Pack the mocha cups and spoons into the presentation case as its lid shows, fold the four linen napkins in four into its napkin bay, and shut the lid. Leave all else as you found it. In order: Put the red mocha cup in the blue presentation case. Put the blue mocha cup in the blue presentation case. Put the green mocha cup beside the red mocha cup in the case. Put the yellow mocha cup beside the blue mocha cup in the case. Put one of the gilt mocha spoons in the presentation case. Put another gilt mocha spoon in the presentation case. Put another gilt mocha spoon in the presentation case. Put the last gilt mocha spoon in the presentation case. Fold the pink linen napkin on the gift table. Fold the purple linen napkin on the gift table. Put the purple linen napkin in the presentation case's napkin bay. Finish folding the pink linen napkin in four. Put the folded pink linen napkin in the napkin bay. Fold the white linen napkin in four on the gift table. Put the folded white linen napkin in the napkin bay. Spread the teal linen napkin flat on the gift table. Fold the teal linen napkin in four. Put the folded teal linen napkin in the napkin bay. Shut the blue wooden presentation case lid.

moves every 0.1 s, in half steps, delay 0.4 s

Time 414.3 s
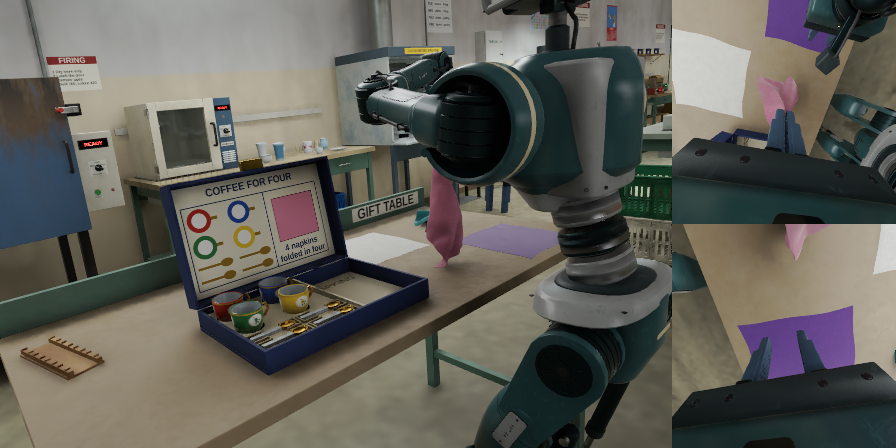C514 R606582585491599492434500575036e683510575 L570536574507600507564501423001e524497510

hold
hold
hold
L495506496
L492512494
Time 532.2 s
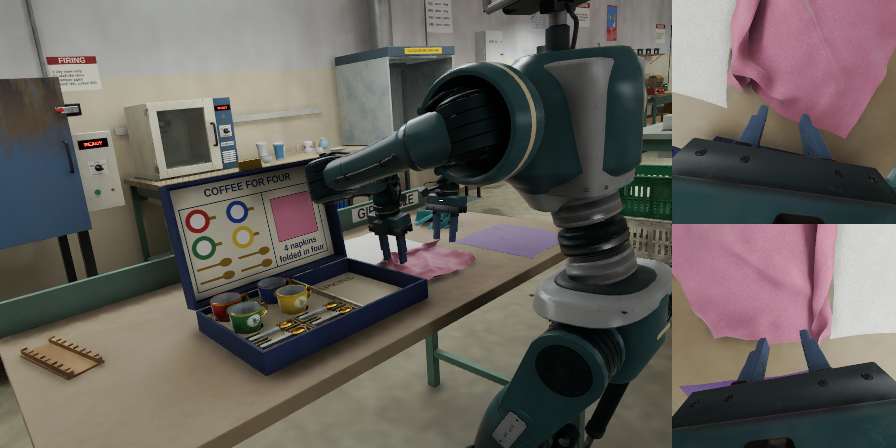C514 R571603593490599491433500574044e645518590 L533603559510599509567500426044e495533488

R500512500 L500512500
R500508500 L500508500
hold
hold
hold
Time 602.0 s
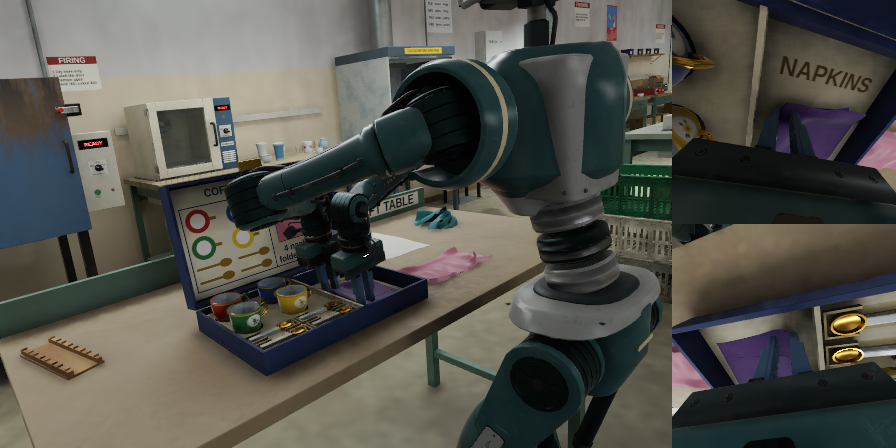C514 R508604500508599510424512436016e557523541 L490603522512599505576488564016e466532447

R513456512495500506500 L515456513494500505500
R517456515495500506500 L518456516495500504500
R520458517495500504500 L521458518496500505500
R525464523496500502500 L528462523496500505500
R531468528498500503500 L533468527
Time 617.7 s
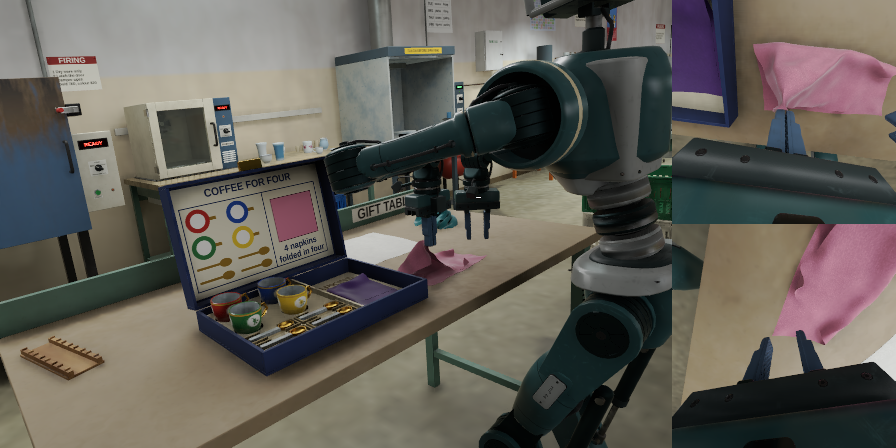C514 R589596571500600500402500517034e646517614 L552588542502600498582500557001e505528484

R514496511500532500500 L475492541500510500500
R512498511500532500500 L475498541502510501500
R510500510500532500500 L475506541502510501500
R510500510500534500500 L473512540500512500500
R510500507500534500500 L473516540500512500500
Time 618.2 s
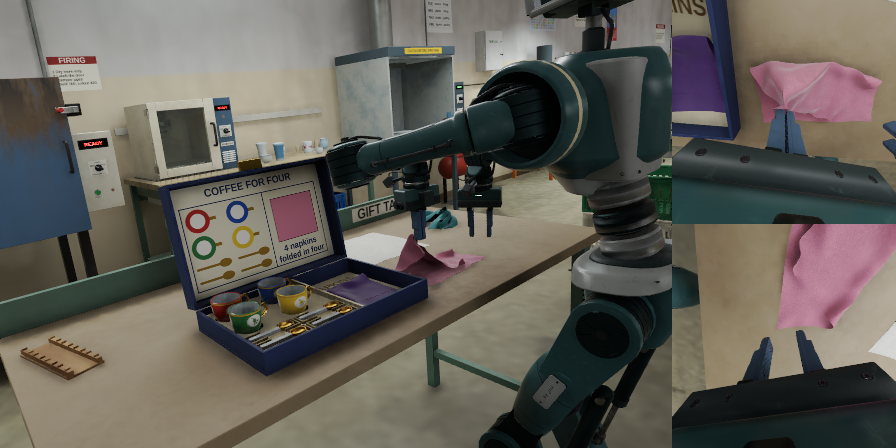C514 R592595574500600500408500540034e651517615 L547586551502600497586500552001e506526488

R508500506500532500500 L474518538500512500500
R508500506500532500500 L475520537502512501500
R507500508500532500500 L475522537502512501500
R505500506500532500500 L477526535500514500500
R504500505500530500500e506494502 L476532532500514500500
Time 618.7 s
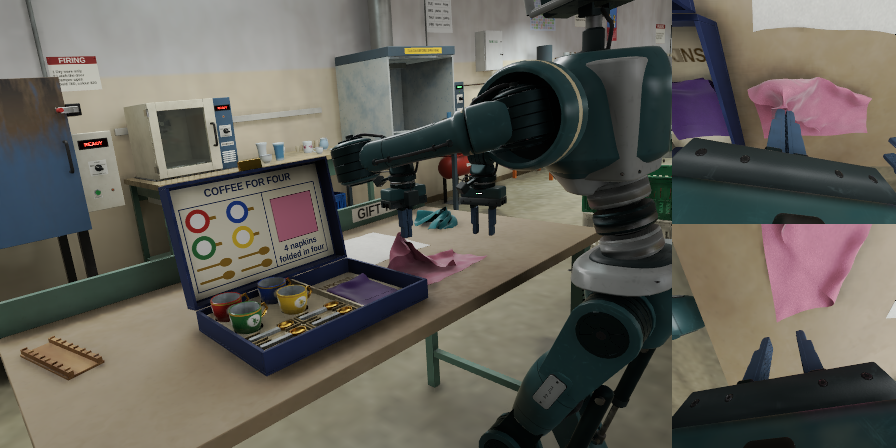C514 R595595576500600500425500566034e655518616 L540588562502600497590500543001e509526494

R503500502500528500500 L479536529502512501500
R503500502500528500500 L480536527502512501500
R503500502500528500500 L481534526500512500500
R503500502500526500500 L482532524500510500500
R502500501500518500500 L486524519502508501500
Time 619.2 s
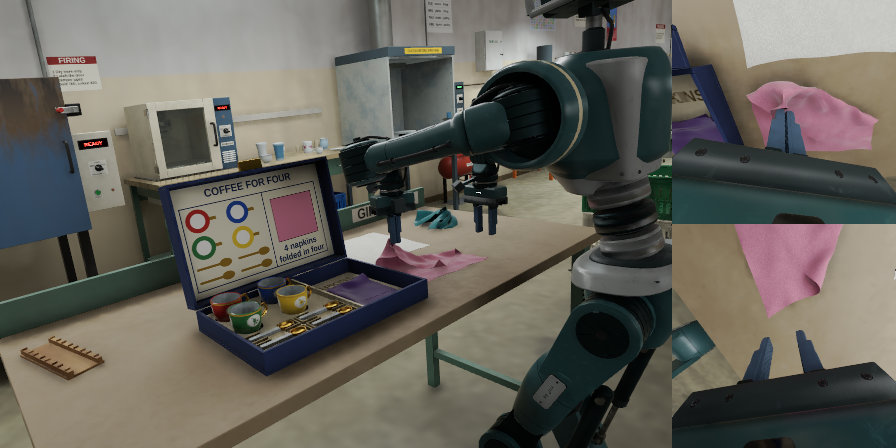C514 R596595578500600500447500585034e658518616 L533594571501600497595500532001e513529501

R500500500500512500500 L490516513502506501500
hold
L499502502
hold
hold
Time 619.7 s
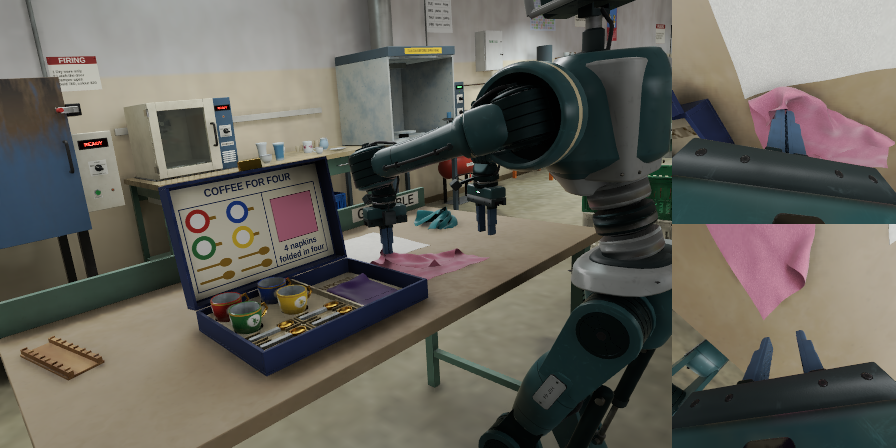C514 R597595578500600500468500595034e659519616 L529603577501600497597500523001e517532506

hold
L500500500500500500533
hold
hold
hold
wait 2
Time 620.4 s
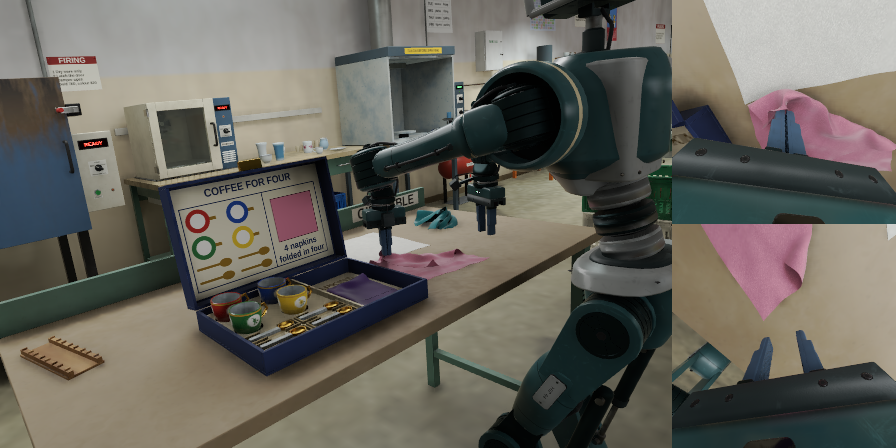C514 R597595578500600500470500595034e659519616 L528604578500600497598500521005e518532507

hold
hold
R500500500500502500500 L500490497
R500500500500506500500 L501480496500502500500
R500500500500510500500 L502462491501506498500
R500500500502512501500 L505452484501508498500
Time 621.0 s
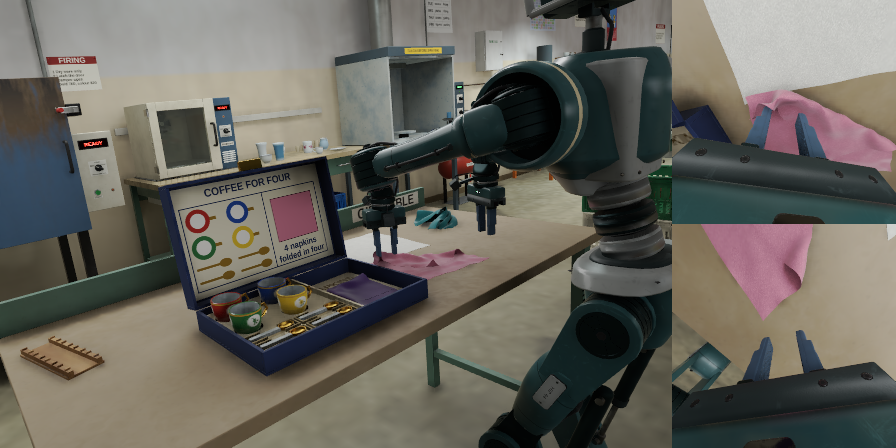C514 R597595578500600500470500595034e659519616 L528604578500600497598500521034e518532507

R498502499502514501500 L509452474502508501500
R498502499500512500500 L516462462502510501500
R497502498498510499500 L523474452500510500500
R495502496500510500500 L526484445500510500500
R494504495500508500500 L527490440500510500500
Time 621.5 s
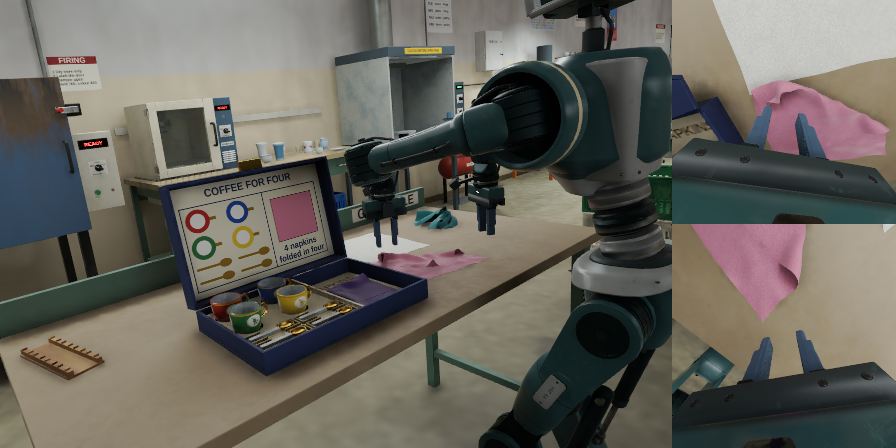C514 R597595578500600501477500597034e659519616 L529595576501600498599500517034e515529504

R494504495500508500500 L528492439501512498500e477490453
R492504497500508500500 L530496440501512498500
R492504497499508502500 L530502443500510500500
R490506493499508502500 L532512444500510500500
R489506492500508500500 L533520445498510499500
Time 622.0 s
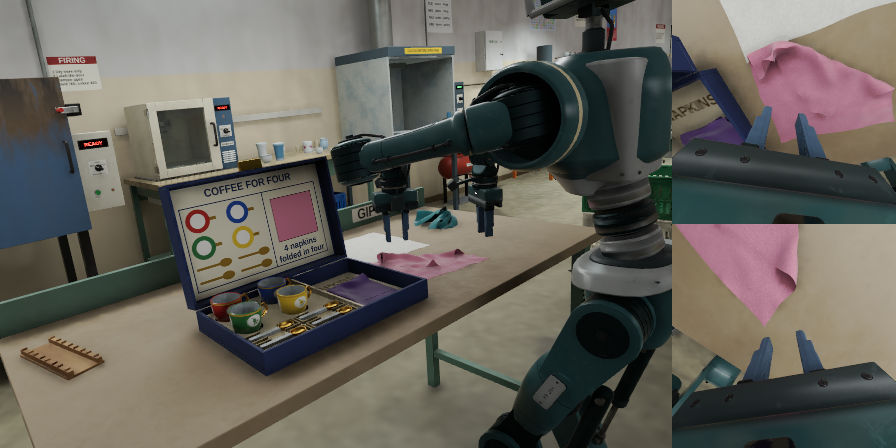C514 R596595578500600500486500599034e658520616 L535590562500600500600500508034e508526494

R487506490500508500500 L535526446498508499500
R487506490500508500500 L535526449500508500500
R487506490500508500500 L534528451500508500500
R489506492500506500500 L532526454499506502500
R492506494500504500500 L523520465498504499500
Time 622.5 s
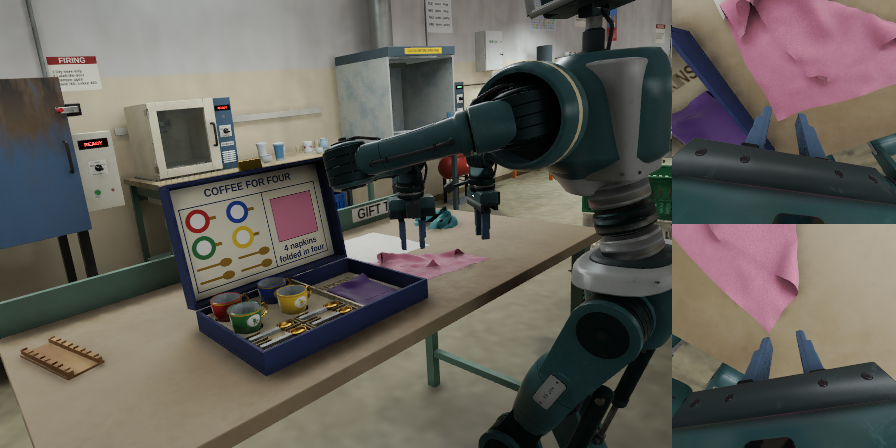C514 R593597576500600500494500600034e655522615 L543592547500600500600500498034e505526483

R495504496500504500500 L514512478498504499500
L506506489500502500500
R498500499
hold
hold
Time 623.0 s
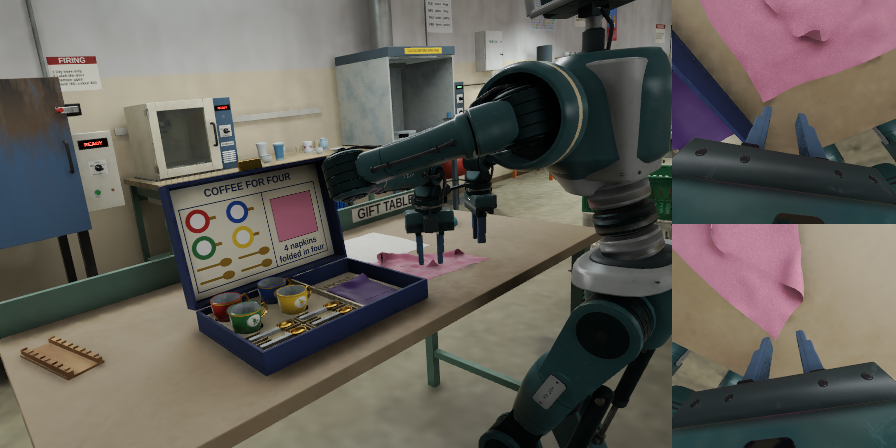C514 R591598574500600500499500600034e651524614 L551598535500600500600500493034e504530478

R500502497 L496502505
R498506496500502500500 L491506508500502500500
R499512492500506500500 L484512515500504500500
R497516488500508500500 L477516521500506500500
R496520485500508500500 L474518525500506500500
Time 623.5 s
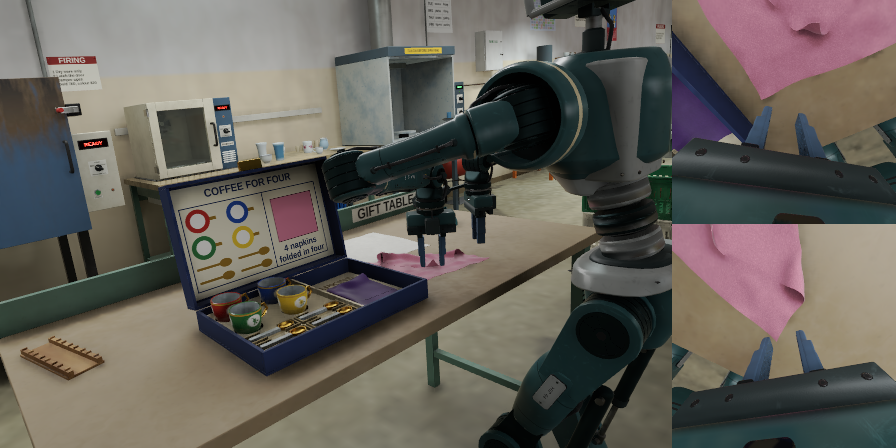C514 R590598574500600500500500600034e651524614 L552598534500600500600500492034e504531477

R495520486502508501500 L471520526500506500500
R497520488500508500500 L475520524500504500500
R496520489500506500500 L481520519500504500500
R498522493 L490520510
R500522497 L495522504
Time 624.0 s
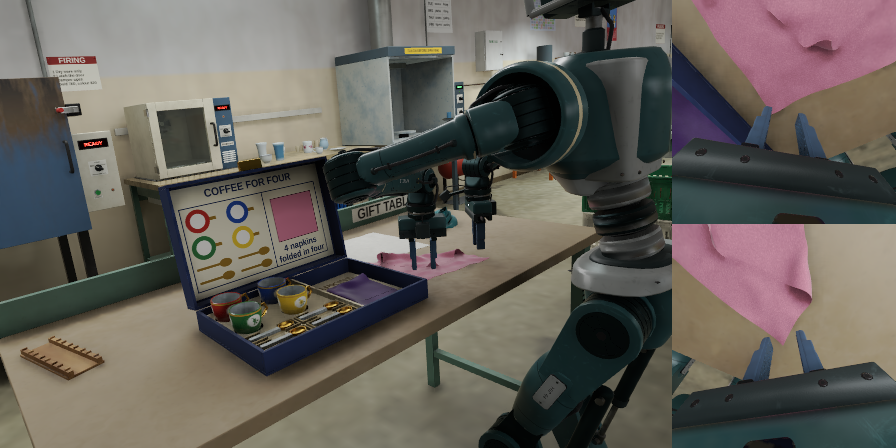C514 R589602571500600500506500600034e649526613 L546602540500600500599500488034e505532478

R500522500 L500522500
R499520502 L500520500
R500514500 L500514500
R500508500 L500508500
L500506500
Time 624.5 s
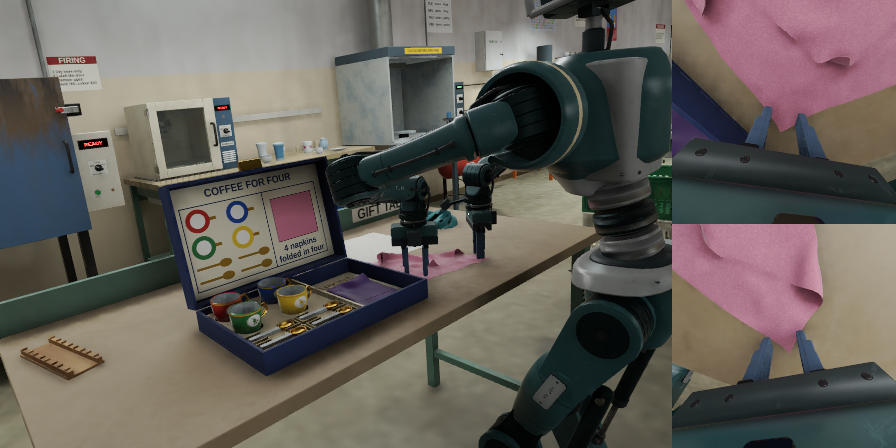C514 R589608569500600500509500600034e646530612 L543608543500600500599500486034e505533480

R502506501
hold
hold
R500506500500500500490 L500506500500500500490
R500506500500500500490 L500506500500500500490
R502506501501500498490 L498506499500500500490
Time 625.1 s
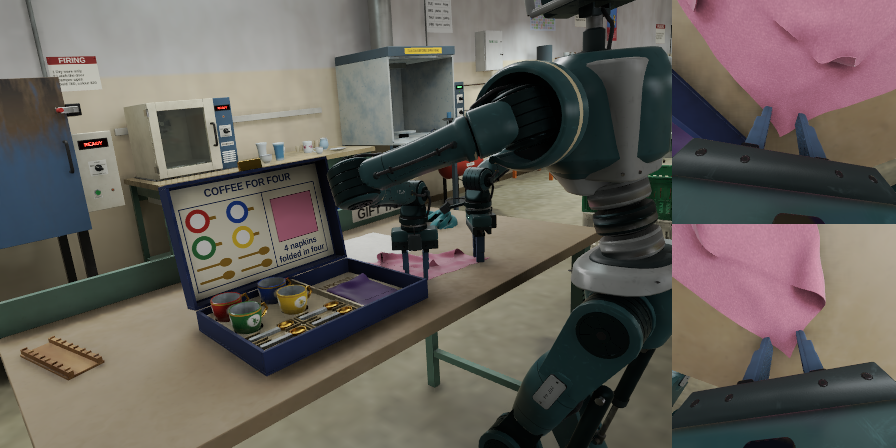C514 R589610569500600500509500600034e646532612 L543610543500600500599500485034e506535480

R502506501501500498490 L498506499499500502490
R503506502501502498497 L498506499499500502496
R503506502500502500503 L498506499499500502503
hold
hold
R502506501501500498491 L500506497500500500491
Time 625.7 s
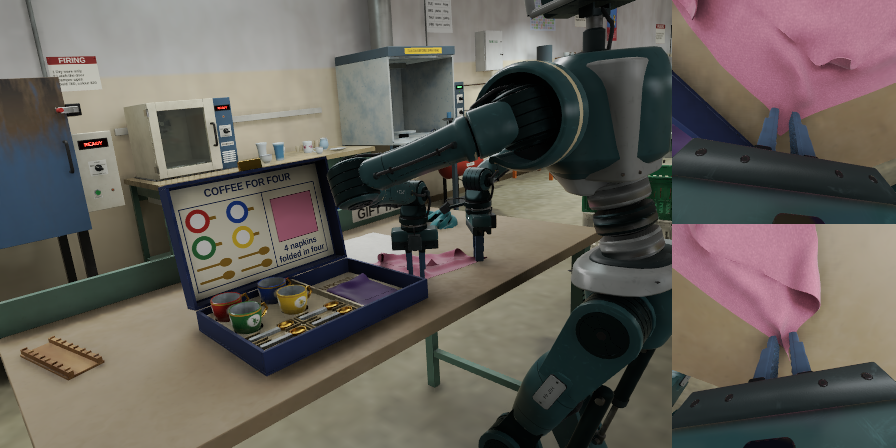C514 R588610569500600500509500600014e646532611 L543610543500600500599500485015e506535480

R502506501501500498491 L500506497500500500491
R503506502501500498493 L498506496500500500492
L497506498499498502495
R503506502500500497495
hold
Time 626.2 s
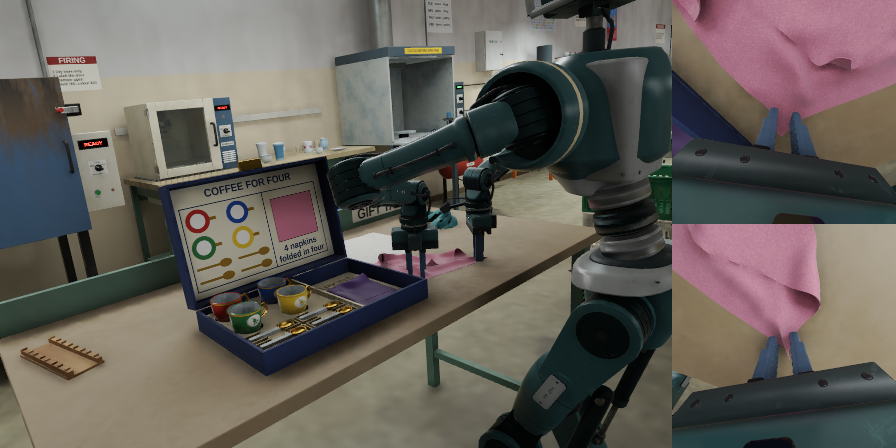C514 R588610569499600500510500600010e646532611 L543610543500600501599500485012e506535480

hold
hold
hold
hold
hold
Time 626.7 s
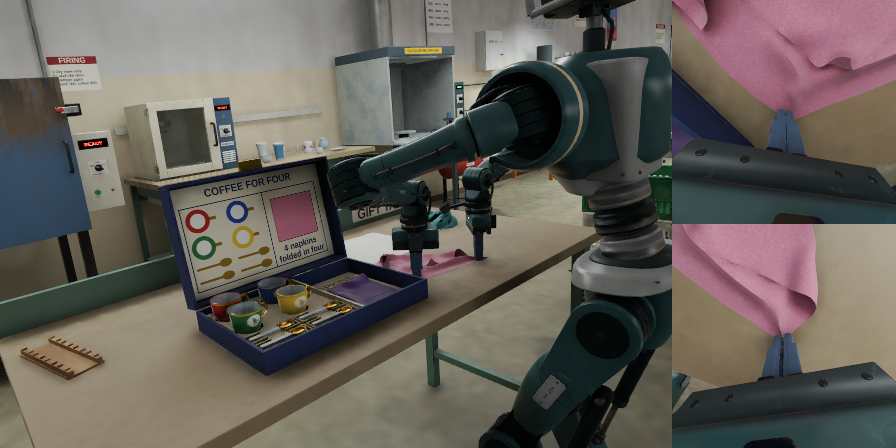C514 R589610569500600500510500600002e646532611 L543610543500600500599500486000e506535480

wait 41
R503504502 L498504499
R503500502 L498500499
R502494501 L498496499
R502488501e498486503 L498490499e496488502
R500484500 L500484500
R500486500 L500484500
R500490500 L500488500
R500492500 L499492502
hold
hold
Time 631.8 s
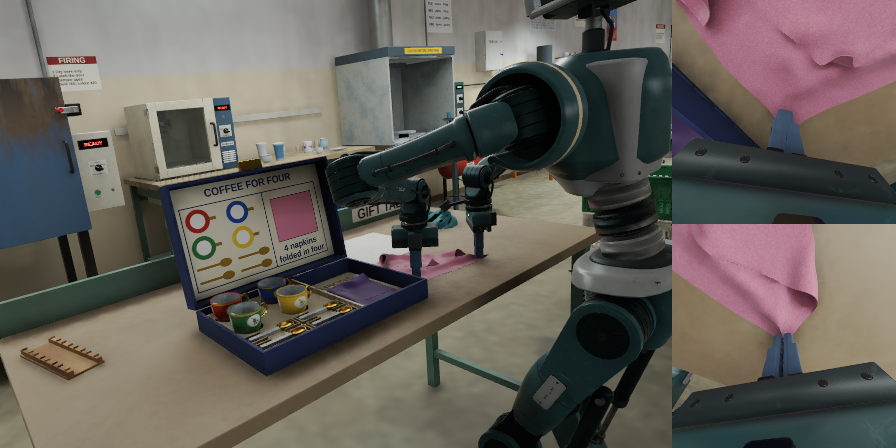C514 R589608569500600500510500600002e646530612 L543608543500600500599500486000e505533480

L500500500
hold
L500500500500500500540
L501500498500496500540
L501498498500490500540
L503496500498482499532
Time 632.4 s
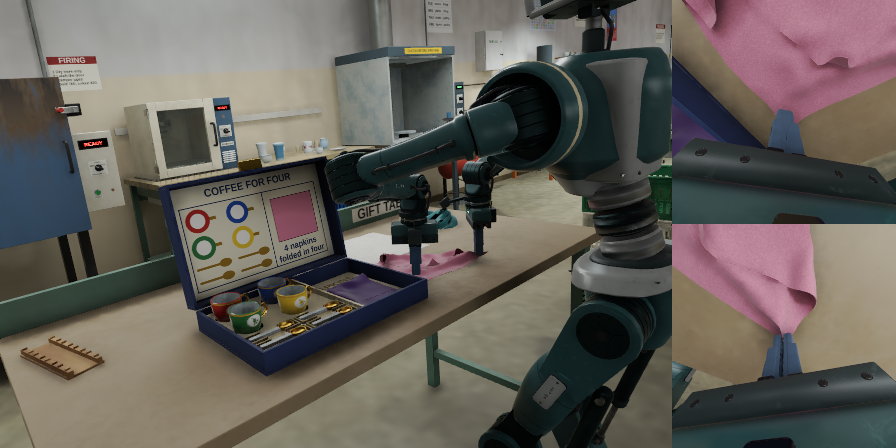C514 R589606569500600500510500600002e646529612 L543606543500600500599500486000e505532480

L504494498498474499500
L507494498500468500500
L505494496500466500500
L504494498500466500500
L506494499498466499500
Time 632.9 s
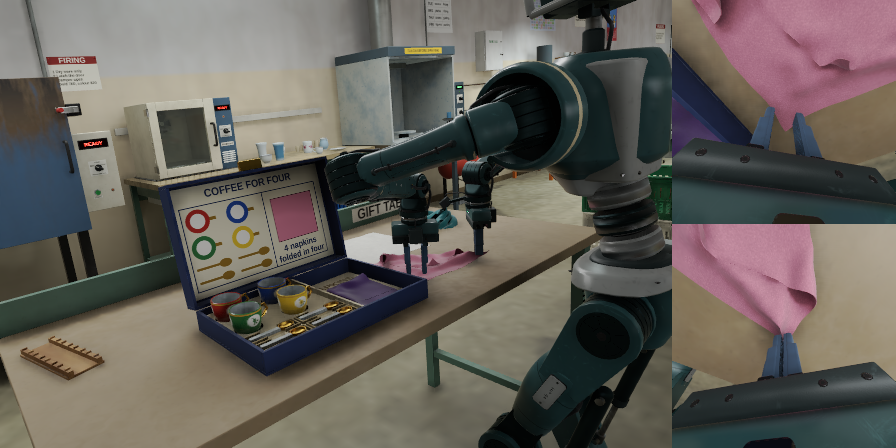C514 R589606569500600500510500600002e646529612 L543605543500600500600500493031e505532480

L507494498498468499500
L507494498500468500500
L504494498500468500500
L504494498500470500500
L504496498498478499500
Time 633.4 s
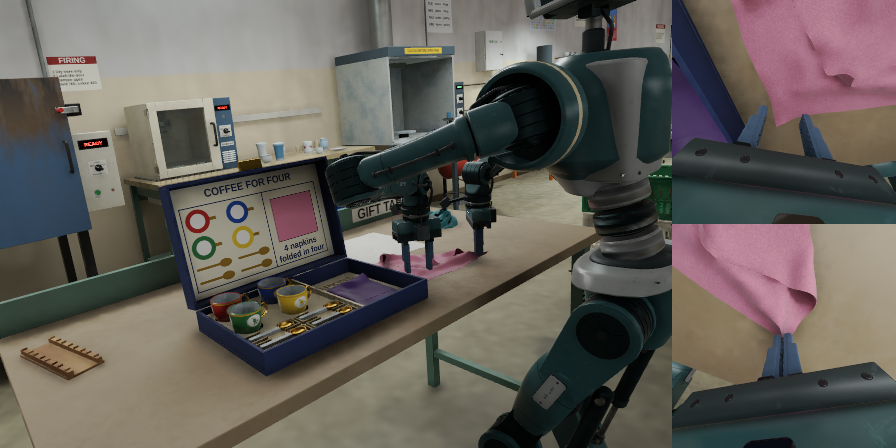C514 R589606569500600500510500600002e646529612 L545604542501600499597500523045e505534480

L503498500500486500500
L503500500500492500500
hold
L500500500
hold
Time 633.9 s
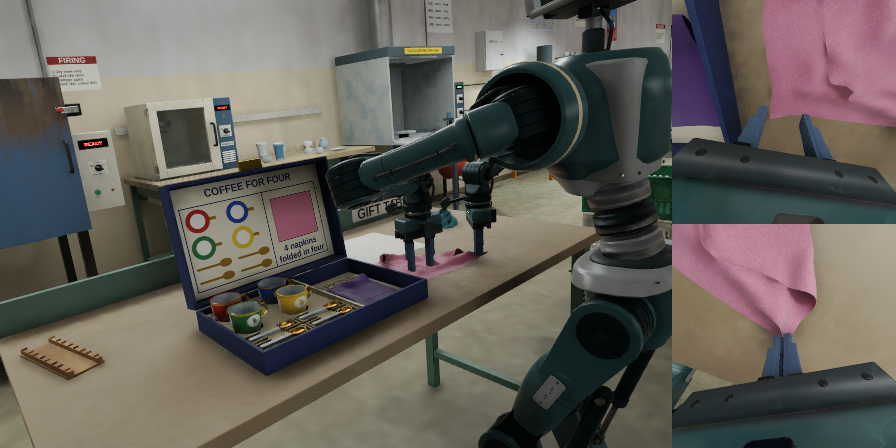C514 R589606569500600500510500600002e646529612 L546602542501600499588500548045e506535479

hold
L502504501500498500500
L504508501500492500500
L508516503500484500500
L509520504500480500500
L508524503500484500500
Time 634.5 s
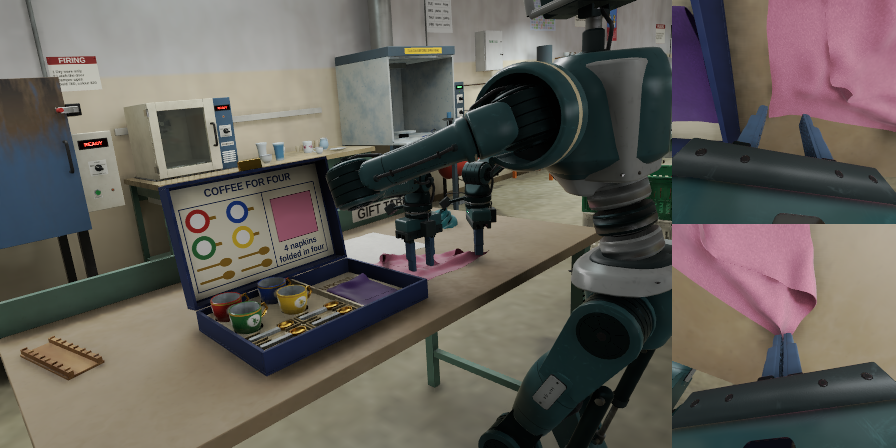C514 R589606569500600500510500600002e646529612 L546602542501600499586500551045e506535479

L504524501500490500500
L502520501
L502518501500498500500
L500514500
L500508500
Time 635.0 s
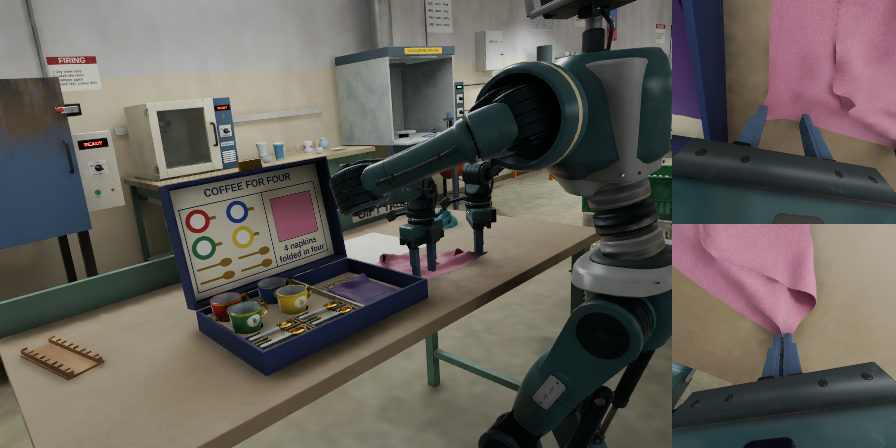C514 R589606569500600500510500600002e646529612 L548607542502600499578500562045e507538480

hold
hold
L498506499499500502490
L498506499499500502490
L498506499500500500490
L500506497498500499490
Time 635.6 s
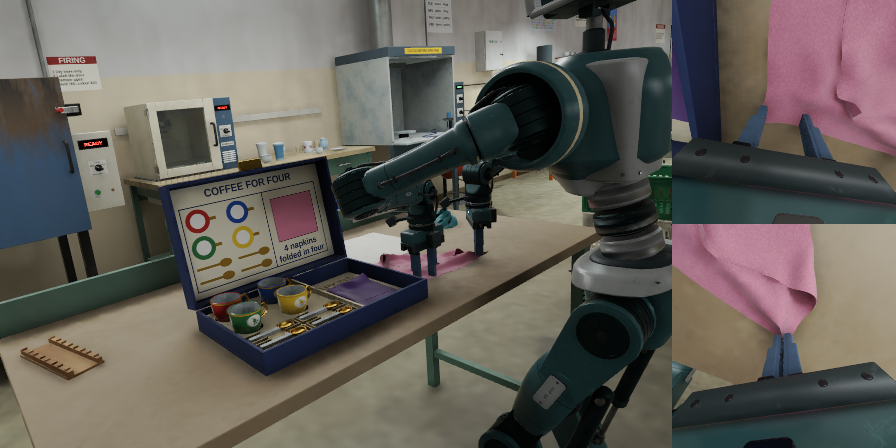C514 R589606569500600500510500600002e646529612 L548610543502600499577499563045e508540481

L500506497497500500490
L500506497499500502496
hold
hold
hold
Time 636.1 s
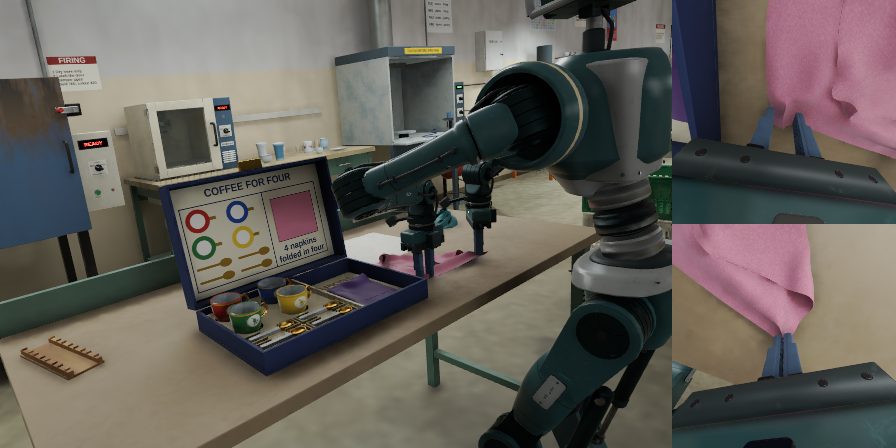C514 R589606569500600500510500600002e646529612 L548610543502600499577499563025e508540481

L498506496497500500490
L498506496497500500490
L497506498498500499493
L497506498498500499493
L498506496499500502494
hold
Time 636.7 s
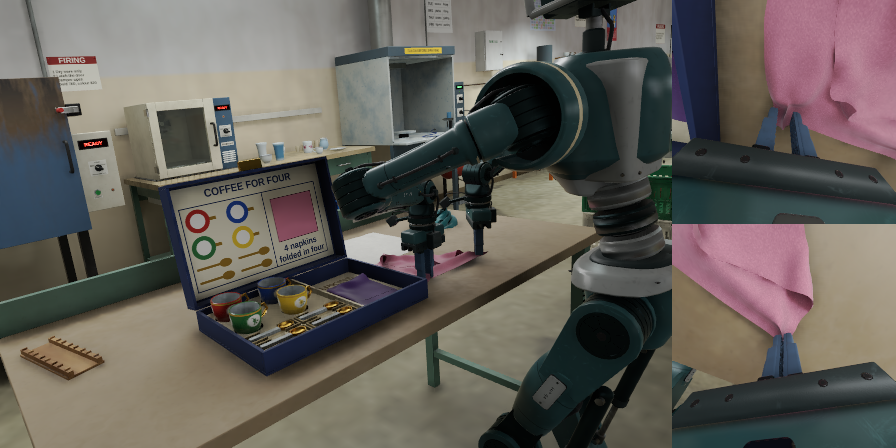C514 R589606569500600500510500600002e646529612 L549610543501600499577500563014e508540481

L496506495497500500500
hold
hold
hold
hold
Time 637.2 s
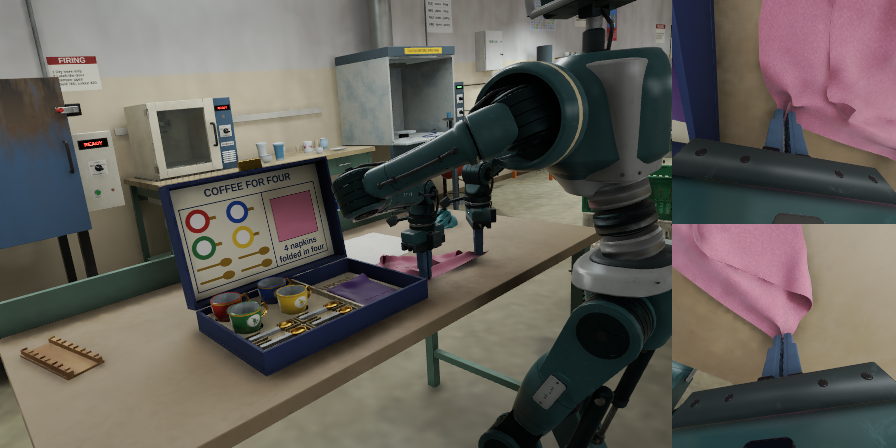C514 R589606569500600499510501600002e646529612 L549610543501600500577499563004e508540481

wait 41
L496504495
L496502495
L496496495
L495490496
L494484498
L495484496
L497488498
L497492498
L497496498499500502495
